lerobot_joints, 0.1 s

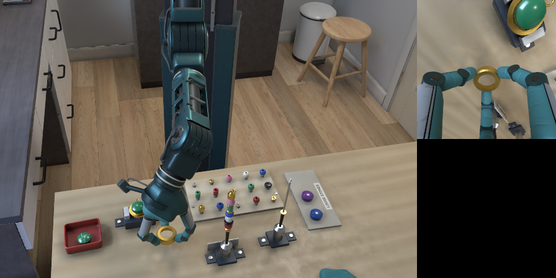R joints -15 22 59 -36 -60 -115, 537 67 48, 0 0 -100, -80 60 0, 38, tips 0 -27 151, 24 14 151, -24 14 151. Torso joints 820. Base. Camera 1094 245 835, -74 -13 -66, -19 98 3
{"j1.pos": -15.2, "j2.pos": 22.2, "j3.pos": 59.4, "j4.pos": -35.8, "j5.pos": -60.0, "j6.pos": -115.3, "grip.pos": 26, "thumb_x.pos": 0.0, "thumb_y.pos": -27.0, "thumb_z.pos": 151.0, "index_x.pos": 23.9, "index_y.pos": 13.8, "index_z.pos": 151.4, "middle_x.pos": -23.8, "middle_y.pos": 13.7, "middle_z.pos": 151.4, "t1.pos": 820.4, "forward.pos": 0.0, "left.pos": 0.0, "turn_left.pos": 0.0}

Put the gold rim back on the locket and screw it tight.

{"j1.pos": -13.2, "j2.pos": 17.6, "j3.pos": 74.8, "j4.pos": -29.2, "j5.pos": -64.2, "j6.pos": -130.4, "grip.pos": 16, "thumb_x.pos": 0.0, "thumb_y.pos": -16.6, "thumb_z.pos": 147.2, "index_x.pos": 8.2, "index_y.pos": 4.9, "index_z.pos": 144.6, "middle_x.pos": -8.0, "middle_y.pos": 4.4, "middle_z.pos": 143.9, "t1.pos": 820.4, "forward.pos": 0.2, "left.pos": 0.0, "turn_left.pos": 0.0}
